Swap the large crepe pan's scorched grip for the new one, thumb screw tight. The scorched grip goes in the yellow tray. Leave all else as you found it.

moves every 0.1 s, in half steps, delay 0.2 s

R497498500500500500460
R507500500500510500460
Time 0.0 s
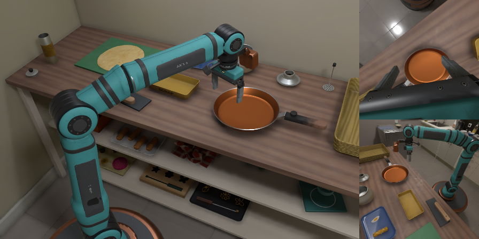C543 R526711508500600500434500575110

R520504500500528500460
R544508502500556500462
R564514502500582500500
R582518504500604500500
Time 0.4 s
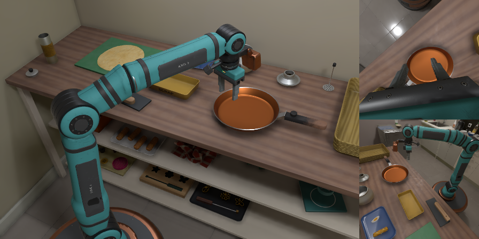C543 R528712508500600500442500581049

R594522505499618498500
R600524503499626498500
R601524505499628498500
R601524505500630500500
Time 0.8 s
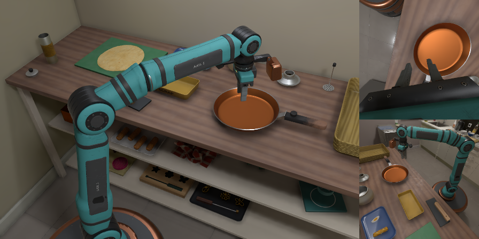C543 R542715509500600500498500600040

R604524505500630500500
R604524505499630498500
R602524507499630498500
R601524505499630498500
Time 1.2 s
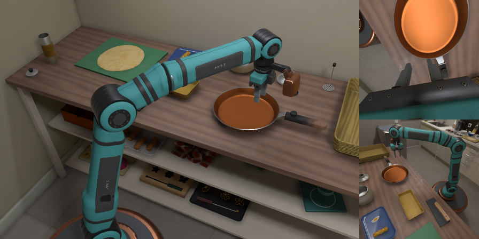C543 R560720510499600500567500574040

R601524505500630500500
R599526506500630500500
R596528506500632500500
R585534504499628498500
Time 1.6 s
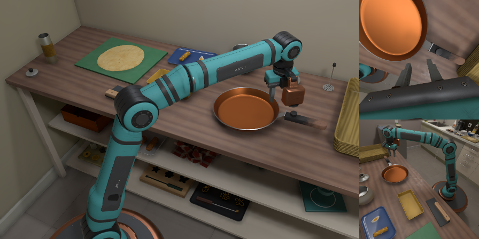C543 R578724511500600500600500507040

R570540503499620498500
R547544503499600498500
R523542501502578499500
R506530501502550499500
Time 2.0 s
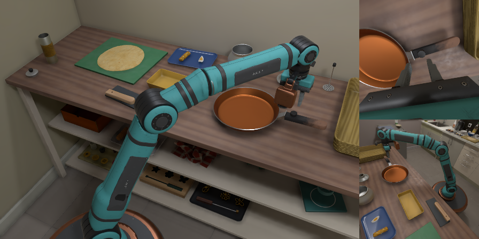C543 R592731512500600500579500438040

R498516501502526499500
R496504501500510500500
hold
R497498500
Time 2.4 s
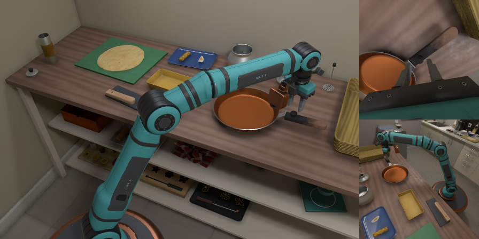C543 R594736512500600500558500418040

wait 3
R496494501
hold
R496494501
hold
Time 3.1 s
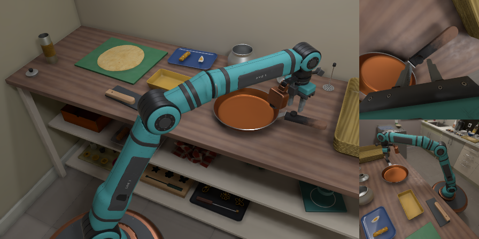C543 R594736512500600500557500418040

R496496501
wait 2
R497510500500502500500
R496524498500506500500
R496536498
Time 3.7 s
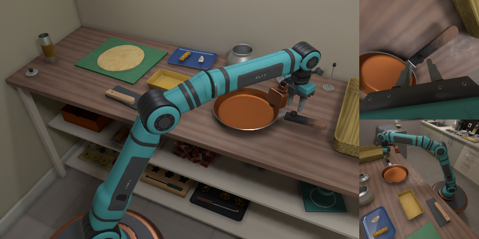C543 R594736512500600500557500418040

R496536498
R497532500500502500500
R497522500
R498512501
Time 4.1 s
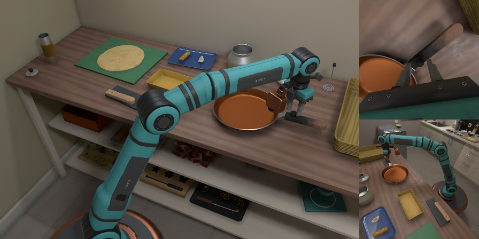C543 R593742512500600500555500417040

hold
hold
R497498500500500500460
hold
hold
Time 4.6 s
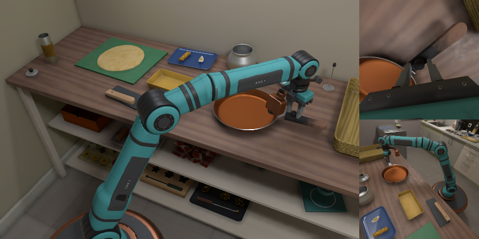C543 R594744512500600500555500416040

hold
R497496500499492498500
R497496500499454498500
R497496500500418500500
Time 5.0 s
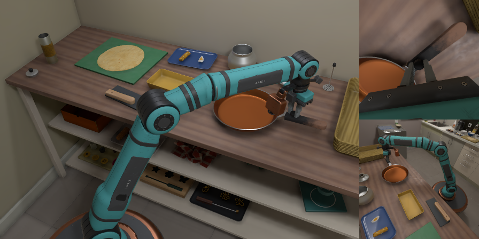C543 R594744512500600500555500416024

R497496500500422500500
hold
hold
hold
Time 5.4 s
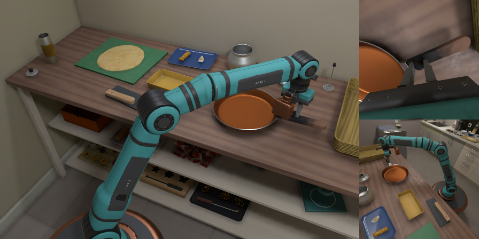C543 R594744512500600500580500439024

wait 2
R496496498
R492496493
R488496487
R485496479
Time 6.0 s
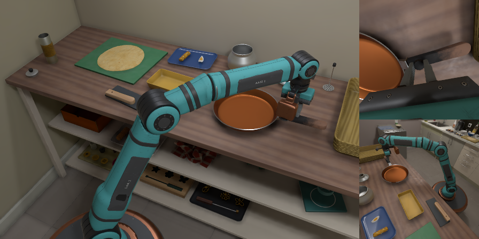C543 R594744512500600500584500445024

R481496474
R476496468
R473496463
R469496461
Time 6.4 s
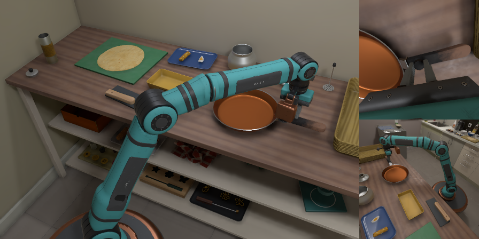C543 R592744509500600500584500445024

R470496463
R469496465
R471496471
R475496476
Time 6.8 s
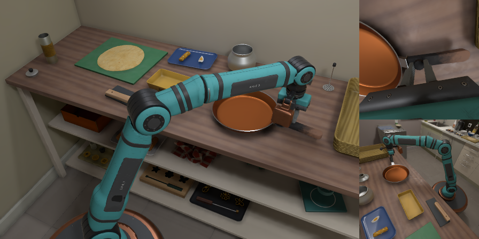C543 R587744503500600500584500445024

R481496481
R486496488
hold
hold
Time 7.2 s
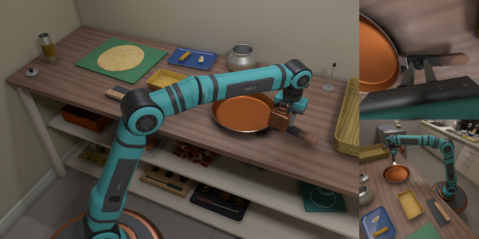C543 R584744499500600500584500445024

R496496498
hold
hold
hold
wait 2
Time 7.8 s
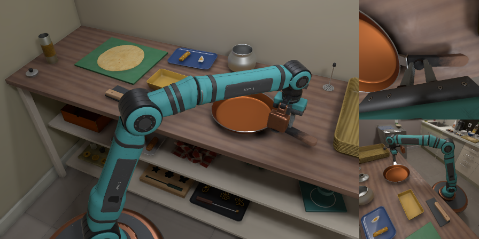C543 R583744498500600500584500445024

R497496500500454497500
R497496500500406497500
R497496500500372497500
R498496501500362497500
R498496501499360498500
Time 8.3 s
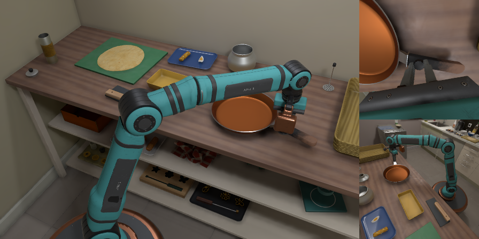C543 R583744498500600500597500474024

R498496501502360499500
R498496501502358499500
R498496501502358499500
R498496501502358499500
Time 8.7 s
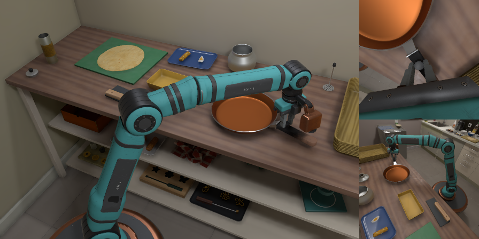C543 R583744498500600500585500553024

R498496501502358499500
R498496501502358499500
R497496502502358499500
R497496502502360499500
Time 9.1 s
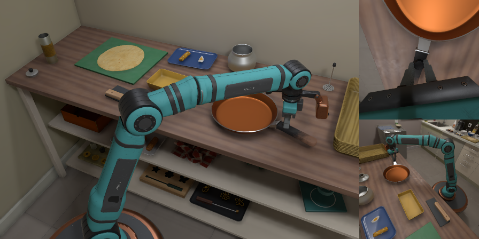C543 R583744498500600499518501598024

R497496502500360500500
R496496501500358500500
R496496501500358500500
R496496501500358500500
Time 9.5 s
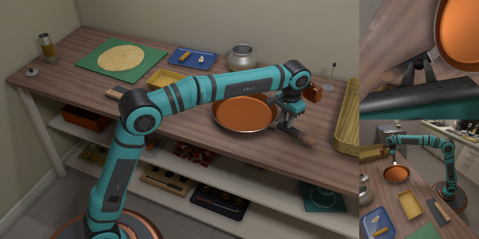C543 R583744498500600500440501580024

R496496501500358500500
R496496501500358500500
R496496501498358501500
R497496500498358501500
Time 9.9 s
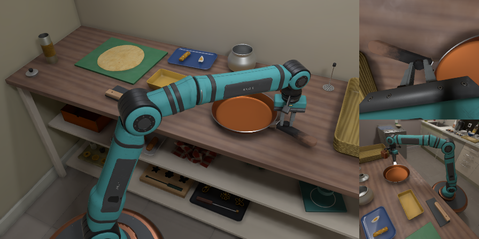C543 R583744498501600500400501509024

R497496500498360501500
R497496500498360501500
R496496498498358501500
R496496498497358500500
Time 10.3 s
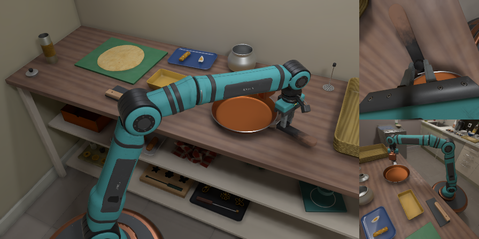C543 R583744498501600501426501433024

R496496498497366500500
R497496500497404500500
R497496500497448500510
hold
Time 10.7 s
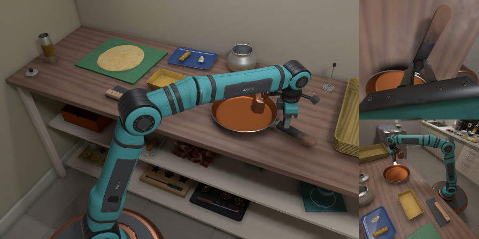C543 R583744498500600501496501400024

hold
hold
R497496500500508500500
R497496500500546500500
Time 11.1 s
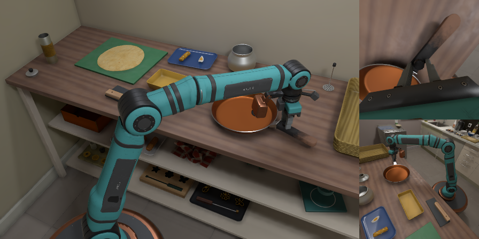C543 R583744498500600500511500401034

R498496501500588500500
R498498501500620500500
R498498501502634499500
R497498500502638499500
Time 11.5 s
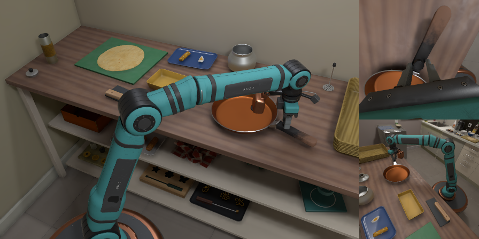C543 R583744498500600500480500402034

R497496500502638499500
R497496500500638500500
R498496501500638500500
R498498501500638500500
